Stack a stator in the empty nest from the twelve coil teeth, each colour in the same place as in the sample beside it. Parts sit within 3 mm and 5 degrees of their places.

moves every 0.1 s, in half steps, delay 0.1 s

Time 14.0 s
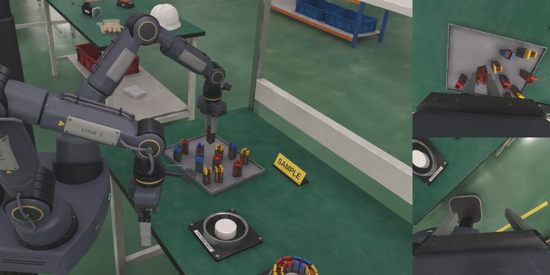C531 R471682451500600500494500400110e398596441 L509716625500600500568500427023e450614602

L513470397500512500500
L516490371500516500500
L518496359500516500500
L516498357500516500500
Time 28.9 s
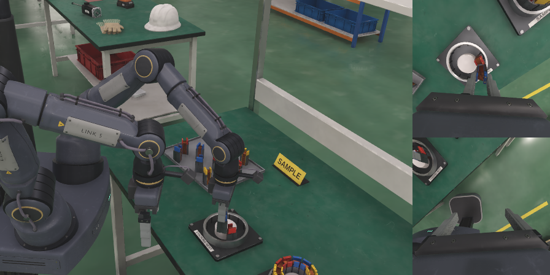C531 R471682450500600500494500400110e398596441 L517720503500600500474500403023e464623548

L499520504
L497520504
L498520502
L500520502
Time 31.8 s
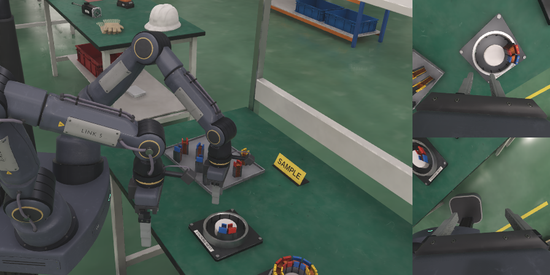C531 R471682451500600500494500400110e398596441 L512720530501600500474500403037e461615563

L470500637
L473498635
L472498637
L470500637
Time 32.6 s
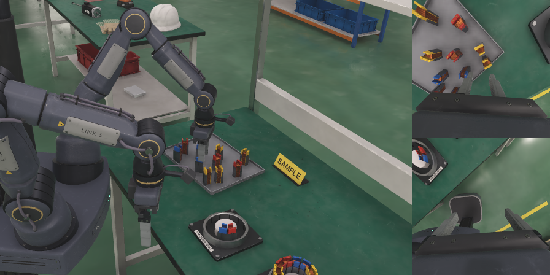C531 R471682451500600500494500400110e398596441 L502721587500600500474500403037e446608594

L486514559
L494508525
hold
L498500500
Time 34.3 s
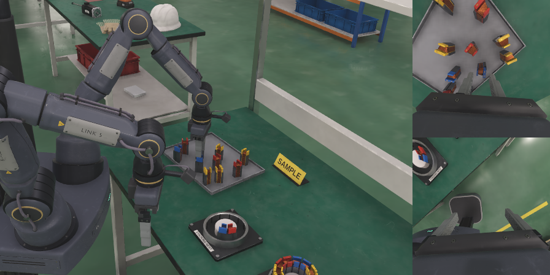C531 R471682451500600500494500400110e398596441 L500726598500600500474500403037e447610600

L498528502
L498520500
L498510500
hold
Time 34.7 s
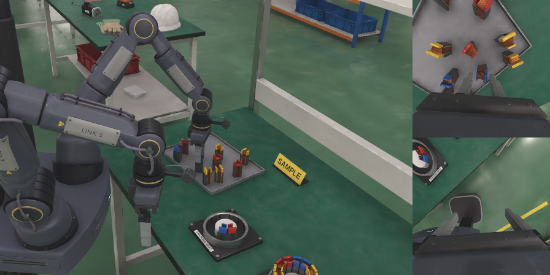C531 R471682451500600500494500400110e398596441 L500732598499600500474500403037e450613600

hold
hold
L498498500500502500463
hold
hold
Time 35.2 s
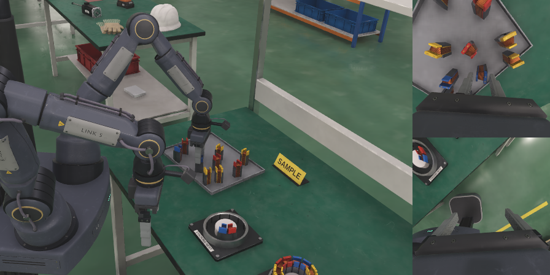C531 R471682451500600500494500400110e398596441 L500733598499600500474500404036e451613600

hold
hold
hold
L498492500
L498482500
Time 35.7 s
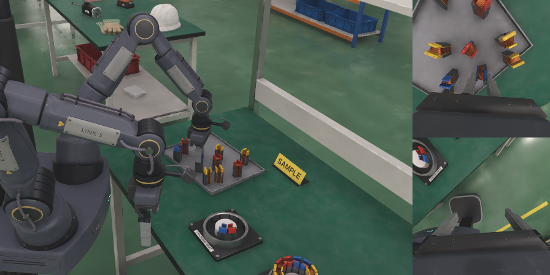C531 R471682451500600500494500400110e398596441 L500733598499600500474500404023e450613600

L500454498
L501418496
L501402478500502498500
L505410450500508500500
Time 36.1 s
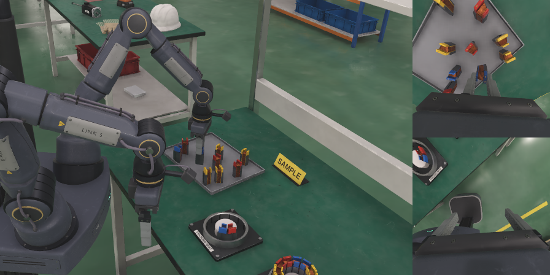C531 R471682451500600500494500400110e398596441 L500721598499600500474500404023e445609599

L510440417500514500500
L516470391500518500500
L516490373500520500500
L518498371500520500500
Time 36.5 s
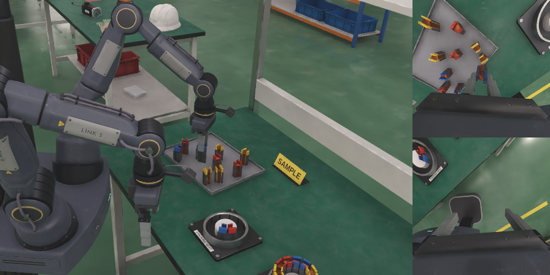C531 R471682451500600500494500400110e398596441 L502710579499600500463500407023e441605594

L517498369498522500500
L517498369498522500500
L517498367500522500500
L518498371500520500500
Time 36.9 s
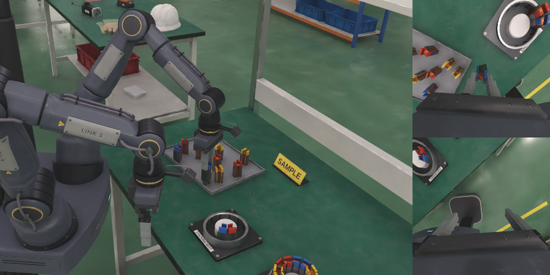C531 R471682451500600500494500400110e398596441 L506711551499600500450500414023e449607584

L519498367498522500500
L519498369498522498500
L516502373500520498500
L515510383500518500500
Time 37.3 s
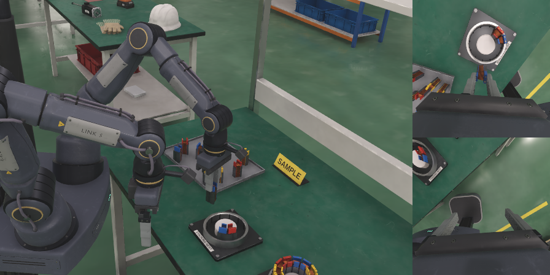C531 R471682451500600500494500400110e398596441 L509711523499600500437500423023e457612569

L511516411498514500500
L506514446498510500500
L501506478
L501500494
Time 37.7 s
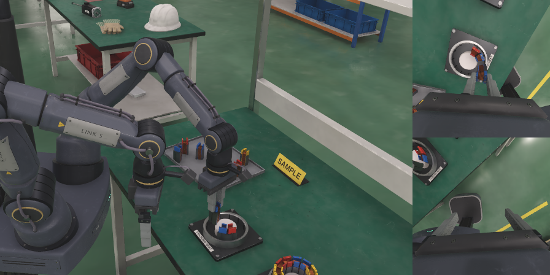C531 R471682450500600500494500400110e398596441 L511714507499600500430500429023e463618557

hold
hold
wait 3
L497496506
hold
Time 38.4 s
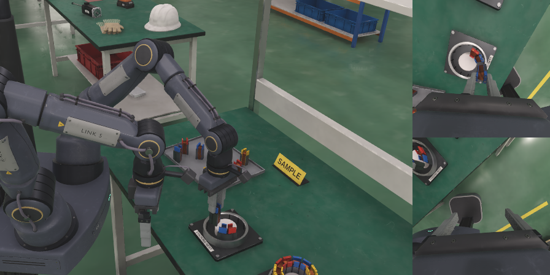C531 R471682450500600500494500400110e398596441 L511714506499600500430500429023e463619556

hold
hold
L498510500
L498520500502502498500
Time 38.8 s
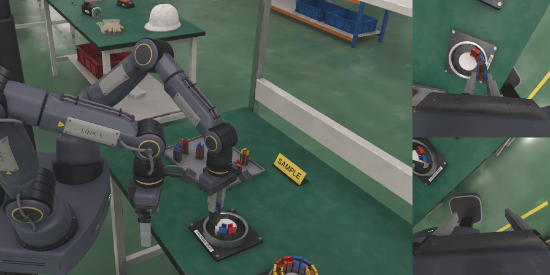C531 R471682450500600500494500400110e398596441 L511714507499600500430500429023e463619556

L500530502
L500532500
L502532502
L502524502
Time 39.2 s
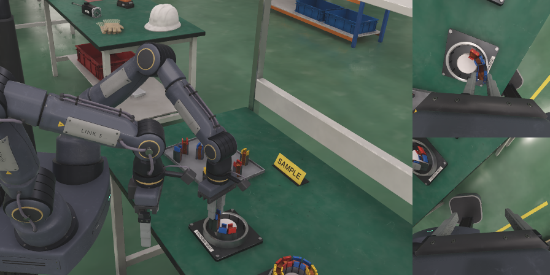C531 R471682450500600500494500400110e398596441 L511721507500600501429501429023e465621555

L501520504
L500520502
L498520502
L498520502
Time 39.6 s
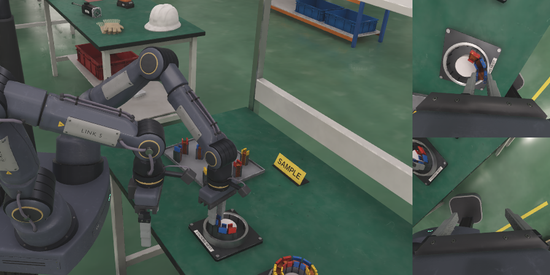C531 R471682450500600500494500400110e398596441 L512726507500600501429501429023e466624554

L498518502
L498516502
L498514502
L498510500
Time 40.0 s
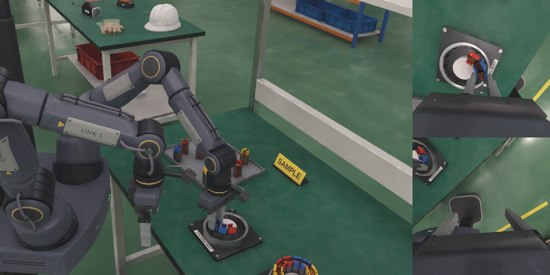C531 R471682450500600500494500400110e398596441 L512730507500600501429501429023e468626553

L498504500
hold
hold
L498498502
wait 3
L498498502500500500510
hold
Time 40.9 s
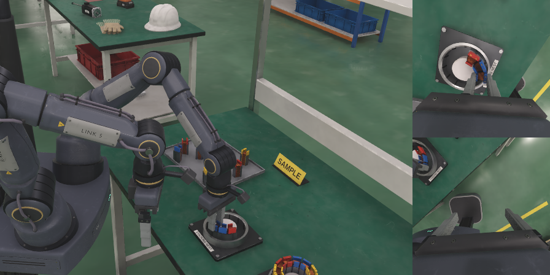C531 R471682450500600500494500400110e398596441 L512731507500600501429501429023e468626552

hold
hold
L500494500
L500484500
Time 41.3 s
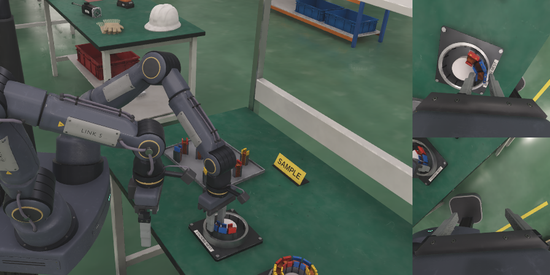C531 R471682450500600500494500400110e398596441 L512731507500600501429501429033e468626552

L498466502
L497446504
L496444514500502500500
L495464536498506500500
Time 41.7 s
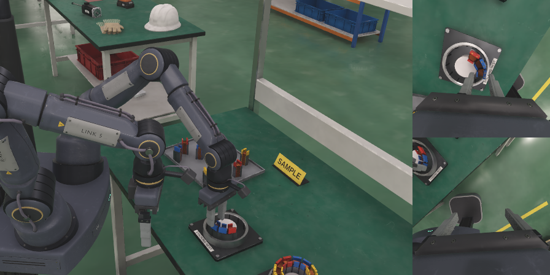C531 R471682450500600500494500400110e398596441 L512725507500600501429501429033e466623554

L493486566498512500500
L492496600500516500500
L489498620500520500500
L486500625500522500500
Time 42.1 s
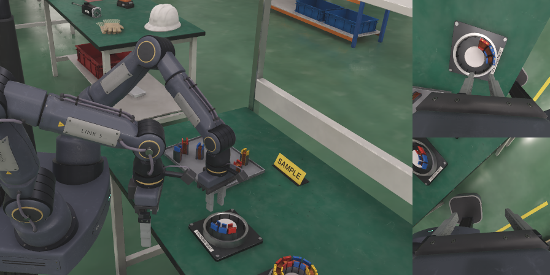C531 R471682450500600500494500400110e398596441 L511720519500600501424501435033e463618564

L486498627500524500500
L486498625500524502500
L486500625500522500500
L486500627500522500500
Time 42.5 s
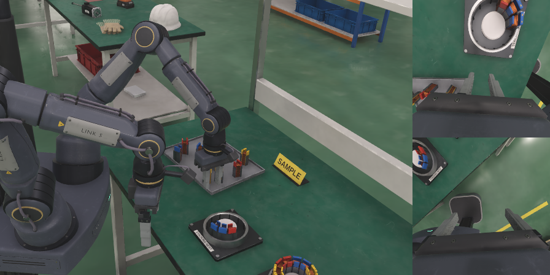C531 R471682451500600500494500400110e398596441 L509720546500600500414500449033e458614581

L487504621500522500500
L490512614500522500500
L491518594502518500500
L493516562502512500500
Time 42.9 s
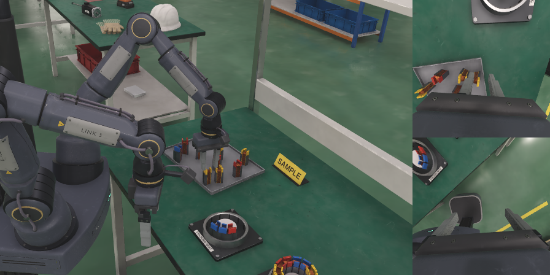C531 R470682451500600500494500400110e398596441 L507721571500600499407500463033e452612595

L496510530
L497504510500502500500
hold
hold
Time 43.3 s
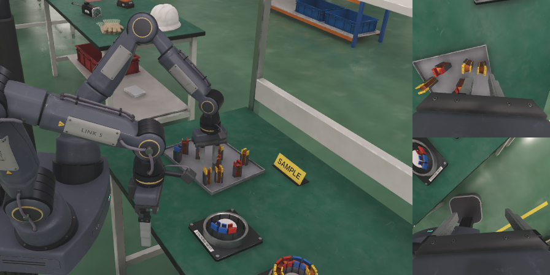C531 R471682451500600500494500400110e398596441 L507724580500600500405500468033e451614599

hold
hold
hold
L498498498
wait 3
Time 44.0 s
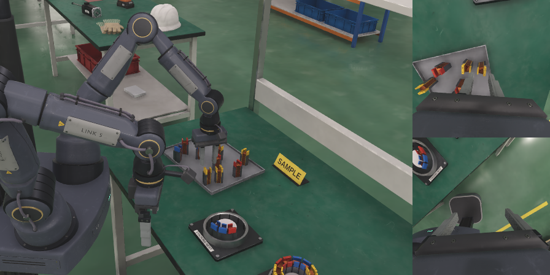C531 R471682451500600500494500400110e398596441 L507724580500600500405500468033e451614599

L498510500
L498520500
L498530500
L498534500
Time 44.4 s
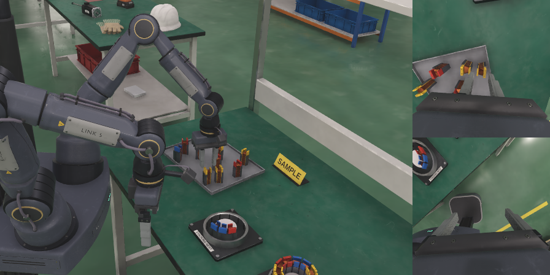C531 R471682451500600500494500400110e398596441 L507727580500600500405500468033e453614599

L498530500
L498520500
L498508500500498498500
hold
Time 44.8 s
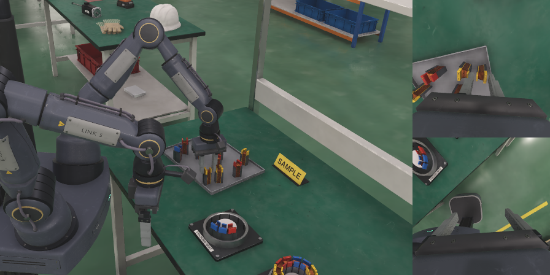C531 R471682451500600500494500400110e398596441 L507733580500600500405500468033e456617599

L498498500500500500500
hold
hold
L500498500500500500467
hold
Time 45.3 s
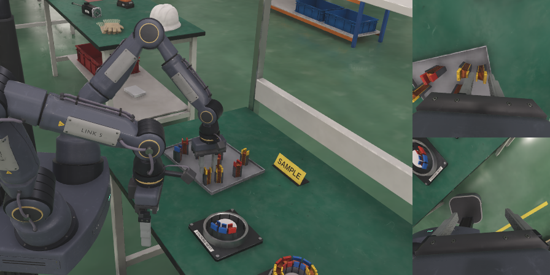C531 R471682451500600500494500400110e398596441 L507733579500600500405500468033e456617599

hold
hold
hold
hold
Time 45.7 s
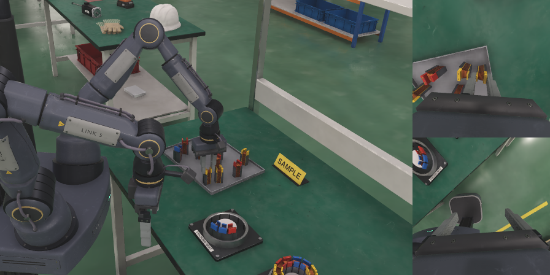C531 R471682451500600500494500400110e398596441 L507733579500600500405500468023e456617599

L498498500
L498488500
L498470500
L498434500
L498406500
L499406496
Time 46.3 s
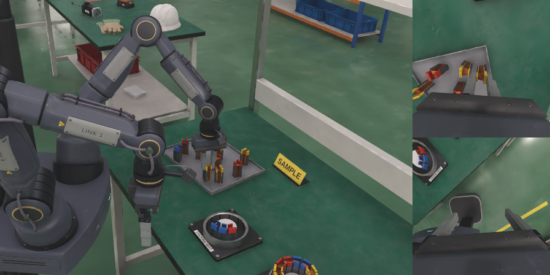C531 R471682451500600500494500400110e398596441 L507726580500600500405500468023e452614599

L499422490
L501454462
L502480432500502500500
L503496395
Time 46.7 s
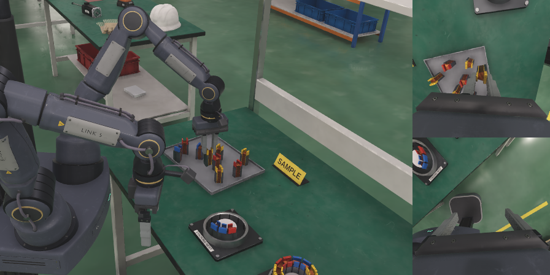C531 R470682451500600500494500400110e398596441 L507711577500600500405500468023e445609598

L504498375500504500500
L504498359
L504498359500504500500
L504498361498504500500
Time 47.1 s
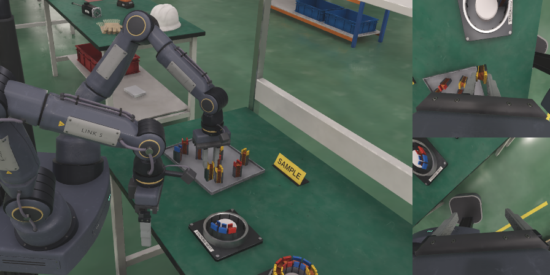C531 R471682451500600500494500400110e398596441 L508711552500600500405500470023e452610588

L505500363498504498500
L504506369
L502514385500502500500
L503514424500502500500
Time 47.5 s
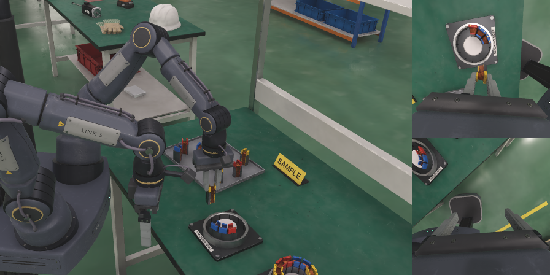C531 R471682451500600500494500400110e398596441 L508711523500600500404500472023e460614571

L499510462
L500504488
L498500498498500500500
hold
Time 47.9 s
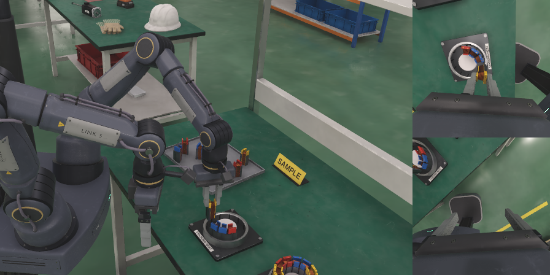C531 R471682450500600500494500400110e398596441 L508714512500600500404500473023e463618563

hold
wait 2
L499496504
hold
L499496504
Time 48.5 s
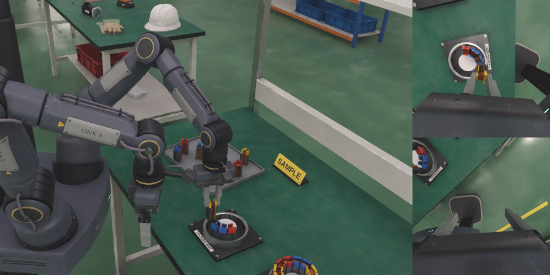C531 R471682450500600500494500400110e398596441 L509714512500600500404500473023e463618564

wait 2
L498498502
L498504502
L498514502
L498526500502500500500
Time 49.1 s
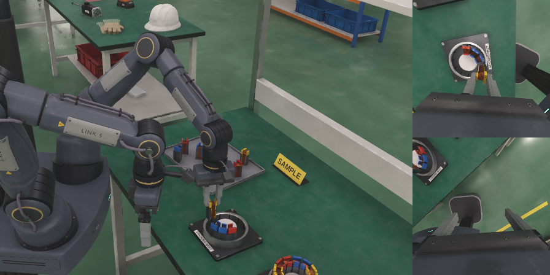C531 R471682450500600500494500400110e398596441 L509714512500600500404500473023e463618564

L500532500
L502532498
L502526500
L502524500
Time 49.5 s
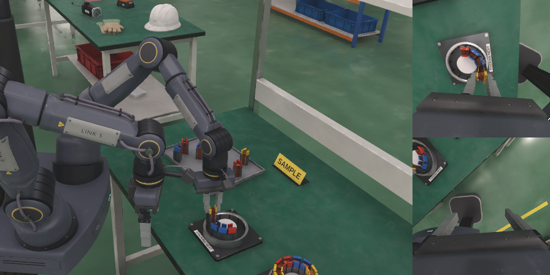C531 R471682450500600500494500400110e398596441 L509721512500600501404500473023e466621562

L500520502
L498520502
L498520502
L498518502
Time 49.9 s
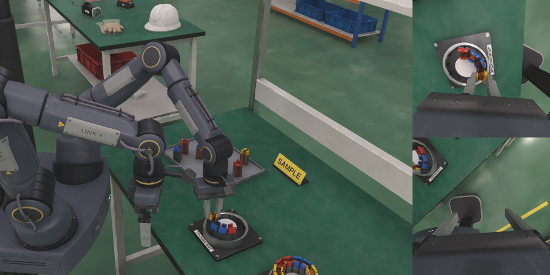C531 R471682450500600500494500400110e398596441 L509726512500600501404500473023e467623561

L498518502
L498516500
L498512500
L498506502
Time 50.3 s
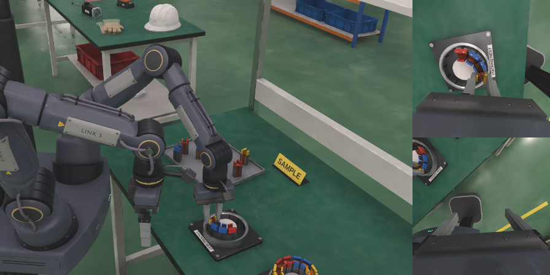C531 R471682450500600500494500400110e398596441 L509731512500600501404500473023e469625560

L498502502
hold
hold
L498498502
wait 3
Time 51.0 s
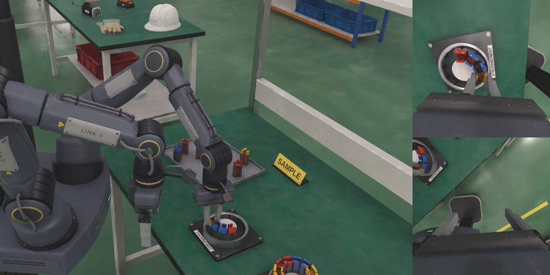C531 R471682450500600500494500400110e398596441 L509731512500600501404500473023e469625560

hold
hold
hold
hold
L498498502500500500514
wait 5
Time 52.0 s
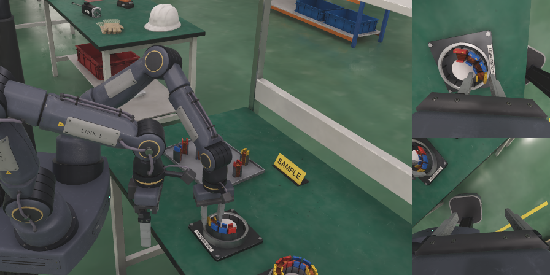C531 R471682450500600500494500400110e398596441 L509731512500600501404500473037e469625560

L498496500
L498486500
L500472502
L499452504
L499442510500496500500
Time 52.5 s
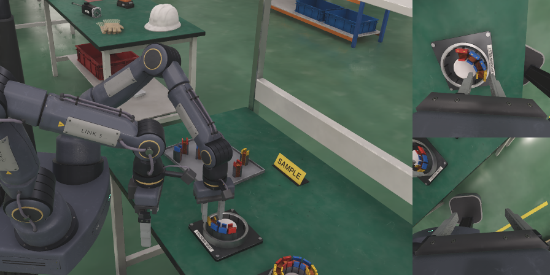C531 R471682450500600500494500400110e398596441 L509727512500600501404500473037e468624560

L501458535500480500500
L503484563500462500500
L506498600500442500500
L507498622500428500500
